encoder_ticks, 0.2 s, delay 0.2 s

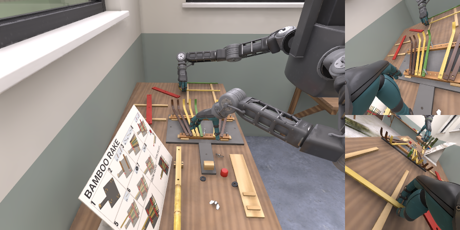R joints 55 40 -43 40 93 -91 -103, 587 -418 10, 0 -1 -100, -3 100 -1, 8, tips 15 35 124, 24 58 125, 6 58 125, -10 40 60. L joints 41 64 -48 116 72 -58 -2, 504 225 119, 0 0 -100, -71 70 0, 96, tips 15 12 123, 21 -106 124, 4 -106 125, -13 -107 122. Torso joints 337. Base. Camera 623 936 650, 3 -84 -54, -100 -3 0
2668,2503,1559,2502,3100,1016,880,8,15,35,124,24,58,125,6,58,125,-10,40,60,2519,2773,1507,3363,2870,1383,2027,96,15,12,123,21,-106,124,4,-106,125,-13,-107,122,337,0,0,2048

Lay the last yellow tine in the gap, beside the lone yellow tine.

2673,2522,1568,2543,3103,998,912,0,17,50,119,23,52,123,5,51,122,-10,42,56,2519,2772,1507,3363,2870,1383,2027,96,15,12,123,21,-106,124,4,-106,125,-13,-107,122,337,0,0,2048
